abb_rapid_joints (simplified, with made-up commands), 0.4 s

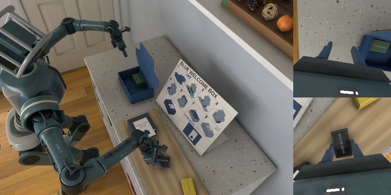R joints 92 84 -101 104 65 -66 58, 468 -504 46, 39 -25 -89, -53 -85 1, 49. L joints 87 43 -77 89 -103 90 -135, 563 227 123, 26 0 -97, 0 -100 0, 60. Torso joints 262. Base. Camera 211 -922 1093, 26 59 -77, 91 -41 0
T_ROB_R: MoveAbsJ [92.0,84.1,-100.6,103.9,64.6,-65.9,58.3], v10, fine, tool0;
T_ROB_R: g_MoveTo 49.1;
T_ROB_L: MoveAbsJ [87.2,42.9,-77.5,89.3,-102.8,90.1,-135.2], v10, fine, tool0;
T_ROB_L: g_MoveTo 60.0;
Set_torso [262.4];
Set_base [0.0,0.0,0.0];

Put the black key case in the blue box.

T_ROB_R: MoveAbsJ [102.3,79.5,-97.3,104.0,71.8,-77.1,52.4], v300, fine, tool0;
T_ROB_R: g_MoveTo 37.3;
T_ROB_L: MoveAbsJ [86.9,42.9,-77.6,89.3,-103.0,89.8,-135.2], v10, fine, tool0;
Set_torso [264.5];
Set_base [-0.1,0.2,0.0];
